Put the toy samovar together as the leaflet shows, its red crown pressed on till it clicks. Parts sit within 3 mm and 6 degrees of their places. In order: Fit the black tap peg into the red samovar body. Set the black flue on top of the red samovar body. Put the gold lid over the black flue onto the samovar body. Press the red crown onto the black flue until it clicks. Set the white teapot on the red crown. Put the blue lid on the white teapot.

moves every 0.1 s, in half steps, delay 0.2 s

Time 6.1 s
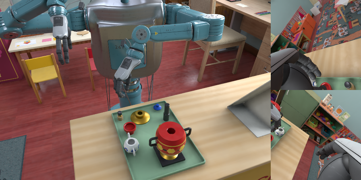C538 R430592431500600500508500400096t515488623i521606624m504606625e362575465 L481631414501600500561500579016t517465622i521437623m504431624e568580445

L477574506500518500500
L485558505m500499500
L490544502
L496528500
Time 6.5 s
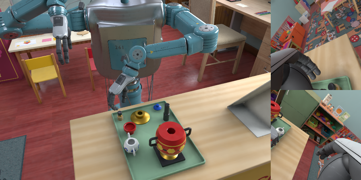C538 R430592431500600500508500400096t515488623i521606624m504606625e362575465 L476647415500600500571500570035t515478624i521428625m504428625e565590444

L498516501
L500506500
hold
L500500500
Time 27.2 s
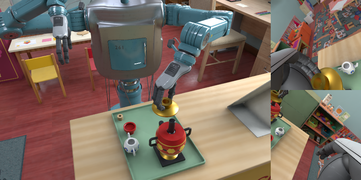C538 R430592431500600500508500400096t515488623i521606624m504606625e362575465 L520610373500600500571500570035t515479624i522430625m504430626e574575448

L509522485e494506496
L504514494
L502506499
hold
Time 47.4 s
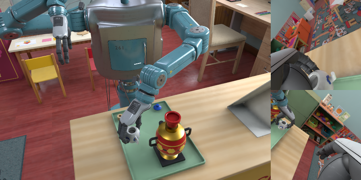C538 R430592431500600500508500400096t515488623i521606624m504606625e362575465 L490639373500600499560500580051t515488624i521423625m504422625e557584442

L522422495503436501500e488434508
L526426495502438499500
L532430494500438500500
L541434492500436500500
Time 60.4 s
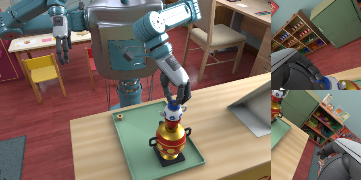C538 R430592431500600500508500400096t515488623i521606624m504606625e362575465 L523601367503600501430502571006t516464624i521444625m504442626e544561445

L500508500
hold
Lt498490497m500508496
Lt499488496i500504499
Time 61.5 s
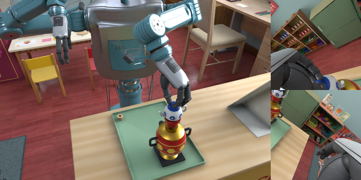C538 R430592431500600500508500400096t515488623i521606624m504606625e362575465 L523602367503600501430501571010t516466625i521442625m505440626e545561445

Re502500499 L500466504t500508500i500491501m500492500e488480508
L501450511t500513500i500486501m500488500
L504444533t499516499i500482500m500484499
L508452567t499517500i500481500m500483500
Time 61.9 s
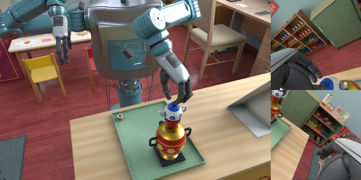C538 R430592431500600500508500400096t515488623i521606624m504606625e362575464 L523594368503600501430502571030t516476625i522431626m504430626e543558446

L514466588t500513500m500487500
L513482591502500499500t500508500e572460533
L511494576
L507500558
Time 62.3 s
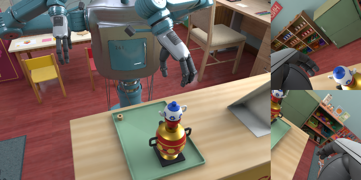C538 R430592431500600500508500400096t515488623i521606624m504606625e362575465 L525588384504600500430502571060t515490625i522415626m504416626e558548453

L505502540
L504502523
L501502513
hold
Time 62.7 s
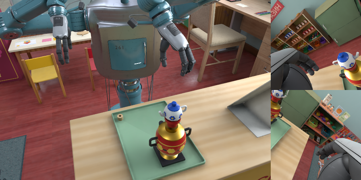C538 R430592431500600500508500400096t515488623i521606624m504606625e362575465 L526588393504600501430502571061t515491624i522415626m504415626e565546456

hold
hold
hold
hold
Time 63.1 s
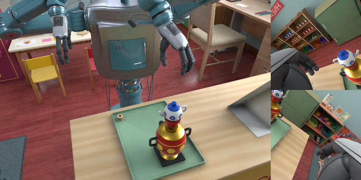C538 R430592431500600500508500400096t515488623i521606624m504606625e362575465 L526588394504600501430502571061t515491624i522415626m504415626e565546456

hold
hold
hold
hold
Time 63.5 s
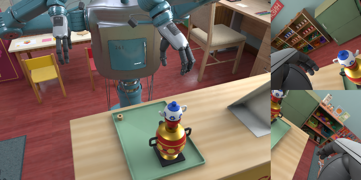C538 R430592431500600500508500400096t515488623i521606624m504606625e362575465 L526588394504600501430502571061t515491624i522415626m504415626e565546456

hold
hold
hold
hold
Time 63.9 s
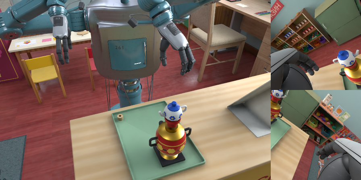C538 R430592431500600500508500400096t515488623i521606624m504606625e362575465 L526588394504600501430502571061t515491624i522415626m504415626e565546456

done
